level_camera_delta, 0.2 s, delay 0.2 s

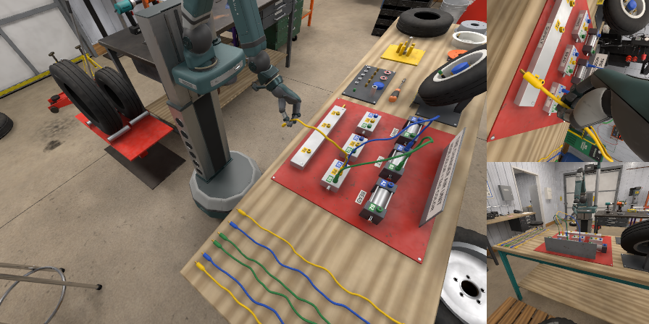R 124 545 606, -1 69 -73, 96 20 17, 0, tips 18 45 123, 24 52 124, 7 45 123. Base. Camera 1570, -7 78 62, 100 8 0

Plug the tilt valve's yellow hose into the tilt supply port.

R575533485486495475500t500515493i498493497m498494496 B500500500
